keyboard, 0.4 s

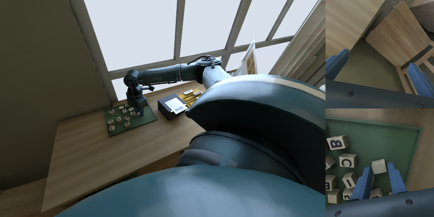R -126 482 450, 1 100 0, 70 -1 -71, 30. L -507 248 124, 0 100 0, -65 0 -76, 110. Base. Head -50 45. Camera 1297, 0 71 71, 100 0 0

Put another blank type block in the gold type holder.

R> f4
